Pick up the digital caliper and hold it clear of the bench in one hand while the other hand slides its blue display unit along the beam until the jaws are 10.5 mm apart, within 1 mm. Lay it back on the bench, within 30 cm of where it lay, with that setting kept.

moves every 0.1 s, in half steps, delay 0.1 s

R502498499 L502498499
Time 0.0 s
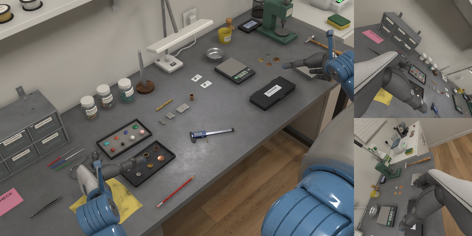C544 R601735556433549556574536557137t521485675i530648677m506649678r482650673l460647646e678762435 L438724437545535582589472463136t521515675i530352677m506351678r482350673l460353646e492750294

Ri499500500m500497500
Ri497500500m500473498r500485502l500497502
Ri494500500m501438479r501441491l502469509
Ri493500499m502425446r502417458l509424494
Rm503449441r503434425l510416453
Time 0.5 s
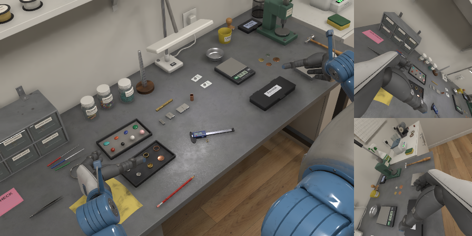C544 R601735556433549556574536557125t521485675i526649677m506613672r482622674l461636651e678762435 L438724437545535582589472463136t521515675i530352677m506351678r482350673l460353646e492750294

Rm502480460r501474440l505452435
Rm501496486r501495474l502489452
Rm500499491r501500497l500501485
Rr501500497l501500497
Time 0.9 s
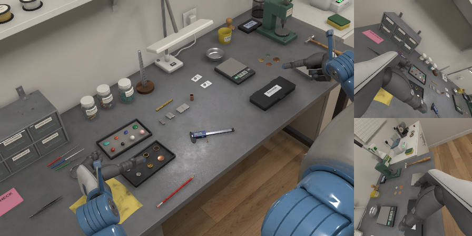C544 R601735556433549556574536557097t521484675i522643678m509562612r485557599l469555591e678762435 L438724437545535582589472463136t521515675i530352677m506351678r482350673l460353646e492750294

Rr501500497l501500497 Li499500500m500502500
Rr500500497l500501496 Li497500500m500527498r500515502l500503502
Rr500500497l500500498 Li494500500m501562479r501559491l502531509
Rl500500499 Li493500499m502575446r502583458l509576494
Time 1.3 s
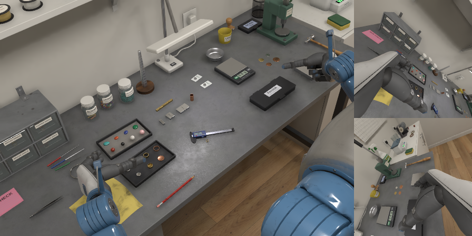C544 R601735556433549556574536557097t521484675i522643678m509562606r486557597l470555586e678762435 L438724437545535582589472463136t521515675i529352677m506361678r482355673l460354646e492750294

Rr500500498 Lm502551441r503566425l510584453
Lm502520460r501526440l505548435
Lm501504486r501505474l502511452
Lm501501491r501500497l500499485
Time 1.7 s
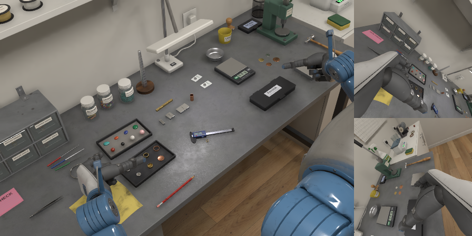C544 R601735556433549556574536557097t521484675i522643678m509562606r486557594l470555585e678762435 L438724437545535582589472463098t521516675i522357678m508437615r485443603l470447605e492750294

Ri500501500 Li500499500r501500495l501499494
R496500495500498500500t500503501i500498500 L503498500t500497501i500502500
R490500491500496497500t500507501i500494500 L504498502500502503500t500493501i500506500
R476504481502490493500t500510501i500492500 L508498506501506507500t500490501i500508500
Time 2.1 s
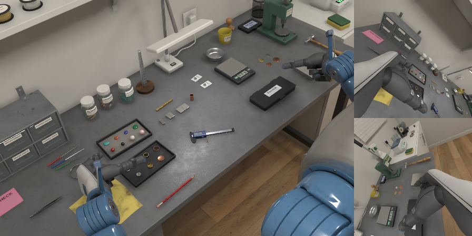C544 R601735555433549556574536557096t521485675i522643678m509562606r486557594l470555585e678762435 L438724437545535582589472463096t521515675i522357678m509438606r486443595l470444586e492750294

R460506471504482492500t500510500i500491500e514496501 L510496509501508510500t500490500i500509500
R445510459504476489500t500510500i500491500e517494504 L516496513503512513500t500490500i500509500
R433512451504472486500t500510500i500490500e516492510 L520496517503514516500t500490500i500510500
R425512448503470485500t500510500i500490500e514492517 L522498521503516519500t500490500i500510500
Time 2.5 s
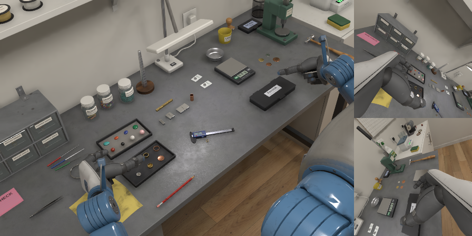C544 R593736549430552549569530566076t522499677i522630678m509562606r486557594l470555585e681761435 L440724440547538580588479458076t522501677i522370678m509438606r486443595l470444585e490749294

R424512446503468485500t500510500i500490500e509490521 L522498523502518522500t500490500i500510500
R424514446504468483500t500510500i500490500e505492525 L525498524502518522500t500490500i500510500
R424514446504468483500t499511500i499489494e502494530 L525496524502518522500t500489500i500510500
R421512446504466486500t500510497i500489487e495494535 L525496524502518522500t500489500i500511500
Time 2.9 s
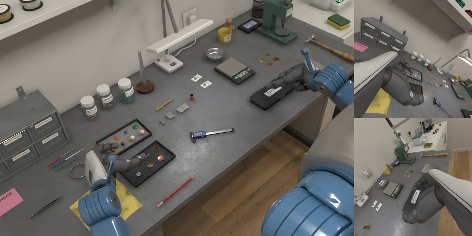C544 R576740538428560536556519580057t522512677i522617678m509562606r486557594l470555585e682760438 L445724444551544574584492446056t522488677i522383678m509438606r486443595l470444585e487748295

R421512446504466486500t500510492i501491483e491494539 L525496524502518522500t500489500i500511500
R422512447503466485500t501510484i502492485e483496542 L525496524504518520500t500490500i500511500
R422512447503468485500t501507486i502492492e475496545 L525498524504518520500t500490500i500505500
R421512446503468485500i501491497e469496544 L525496524501518520500t500501500r500500499
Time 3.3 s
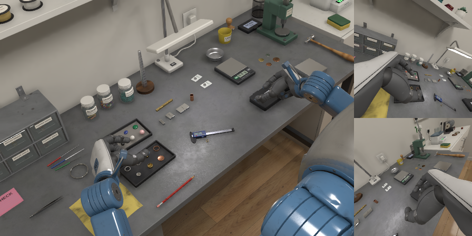C544 R559744526430568521538511592034t522527667i523602659m509562606r486557594l470555585e680759446 L450724450553551567576506435035t522474677i522397678m509438606r486443595l470444585e482746298

R421512446503466485500t501504493i501495500e463498544 L525496524502518522500t500493499i500510498m500500498r500500497l500500498
R422512447503466485500t501507495i501495500e456498544 L525496524502518522500t499499500i499502500m500500499r500500499l500501500
R421512446503468485500t501509497i500497500e451498544 L526498522502518522500t500496500
R421512446503468485500t500498501i500499499e445498543 L526496522504518520500t500496500i500502500
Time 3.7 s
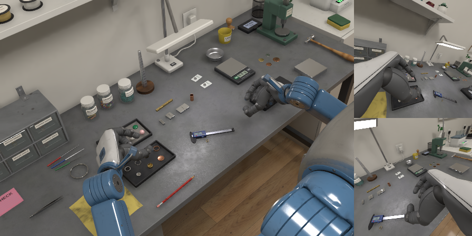C544 R543747514435576508517504598023t523533655i525594657m509561606r486557594l470555585e672759454 L455725455553559560565518426025t521468676i522404677m509438604r486443593l470444584e477744302

R421512446503468485500t501503499i501494498m500500498r500500498l501501498e440498540 L526496522504518520500t501485498i502514497m500500497r500500497l501499497
R425516451503470485500t500501499i500499500m500501500r500501500l501500500e441498536 L526494525502518522500t500499500i500499500m500500501r500500501l500499500
R433522460503472487500t501506499 L526496525502518522500r500500501l500500501
R445532475501478492500t500505499i500498500m500501500r499500500l500500501 L528496524503518519500
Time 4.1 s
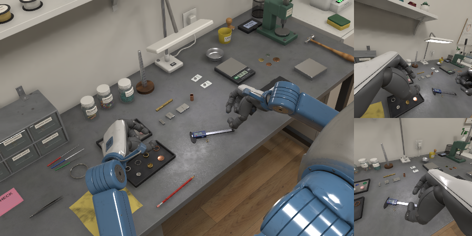C544 R526751502444583498496500600017t524538654i525589656m509561605r486557593l470555584e660758462 L460725460551566554550528418014t522459676i523410677m509439603r486443592l470444583e473742306

R461542491499486496500t500509498i501492497m500500496r500500496l500501497 L526496522503516519500
R477546504t500501500i500501500m500500501r500499500l500501500 L524496519501514517500
R488546510500498500500i499504501m500500502r500500501l500500501 L518496516502512514500
R495536512r500500502 L515496511503508510500
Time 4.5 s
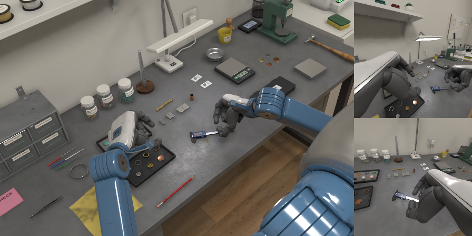C544 R517760499450586492485500599009t524545653i525587655m509562603r486557592l470556583e654758464 L465725464548573549535535413024t521466676i522402678m509438606r486443594l469445585e469740312

R498524510e508498501 L511496507502506506500
R501512504e505498503
hold
L504498499
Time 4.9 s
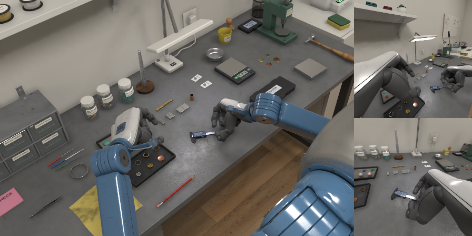C544 R516766501450586492484500599014t524542654i525591656m509562605r486557594l469556585e656758463 L466725466546575547529537412024t521466676i522402678m509438606r486443594l469445585e468739314

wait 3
R503498500
R503496500 L504496499
hold
hold
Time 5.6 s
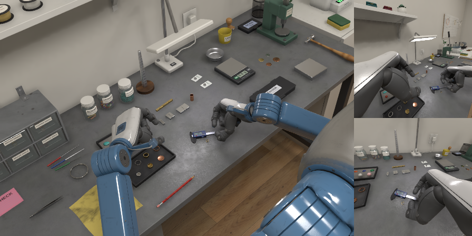C544 R516766501449586492485500599014t524542654i525591656m509562605r486557594l469556585e656758463 L467725466547575547529537412024t521466676i522402678m509438606r486443594l469445585e468739314

hold
R503500500
R503504503
R504508505
R504508507
R504508507
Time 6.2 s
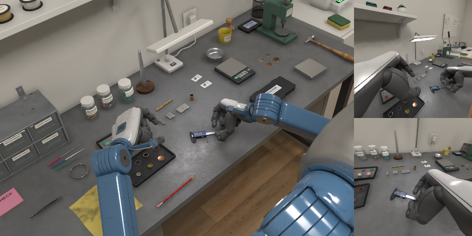C544 R516767501449586492485500599014t524542654i525591656m509562605r486557594l469556585e656758463 L467725466547575547529537412024t521466676i522402678m509438606r486443594l469445585e468739314

R502508506501502502500
R504508505
R503508503500502500500
R503510503
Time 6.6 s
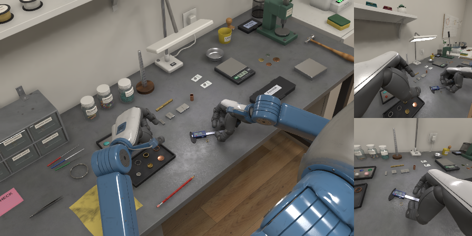C544 R516769503449586493485500599014t524542654i525591656m509562605r486557594l469556585e657759462 L467725466547575547529537412024t521466676i522402678m509438606r486443594l469445585e468739314

R500510503
R500510503
R500508503
R501508502
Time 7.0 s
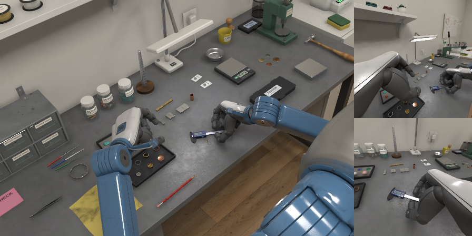C544 R516771504449586493486500599014t524542654i525591656m509562605r486557594l469556585e657759462 L467725466547575547529537412024t521466676i522402678m509438606r486443594l469445585e468739314

R500508503
R500510503
R500510503
R502498499
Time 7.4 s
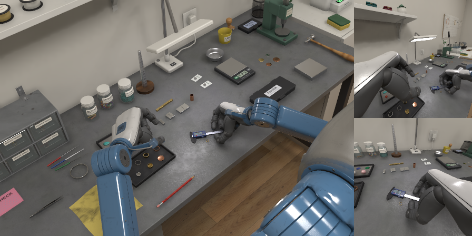C544 R515773505449586493486500599014t524542654i525591656m509562605r486557594l469556585e657759461 L467725466547575547529537412024t521466676i522402678m509438606r486443594l469445585e468739314

hold
R502498499i500501501
hold
hold
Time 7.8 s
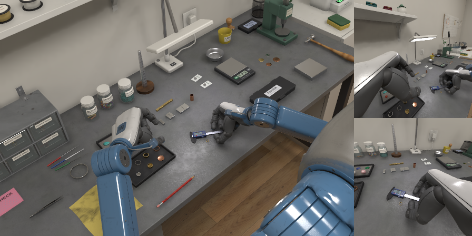C544 R515773505449586493486500599014t524541654i525591656m509562605r486557594l469556585e657759461 L467725466547575547529537412024t521466676i522402678m509438606r486443594l469445585e468739314

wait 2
R503498500t500504500i500496500
Rt500505500i500495500
Ri500495500
Rt500503500i501495500
Ri501495500
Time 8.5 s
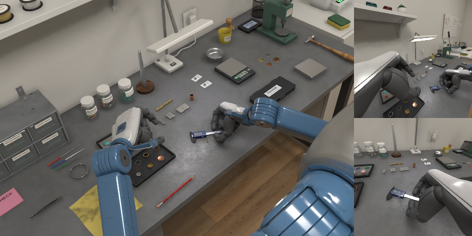C544 R515773505449586493486500599008t525546654i525587657m509562605r486557594l469556585e657759461 L467725466547575547529537412024t521466676i522402678m509438606r486443594l469445585e468739314

Rt500502500i501495500
Rt500503500i500495500
Rt500503500i500495500
Rt500504500i500495500
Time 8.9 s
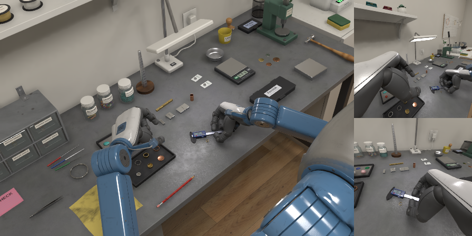C544 R515773505449586493486500599002t525549654i526581657m509562605r486557594l469556585e657759461 L467725466547575547529537412024t521466676i522402678m509438606r486443594l469445585e468739314

Rt500504500i501495500
Rt500499500i500499499
Rt501504497i501495496m500500498r500500498l501500498
Rt501509495i502491494m500499495r500500496l501501496
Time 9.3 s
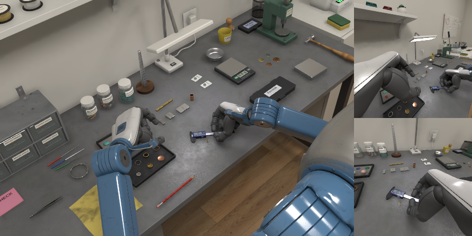C544 R515773505449586493486500599000t525550655i526578658m509562605r486557594l469556585e657759461 L467725466547575547529537412024t521466676i522402678m509438606r486443594l469445585e468739314

Rt501511495i502490495r500500496
Rt501507497i501494497m500500495r500500496l501501496
Rt500506498i500495498m500500495r500500496l501501497
Rm500500496r500501496l501501497
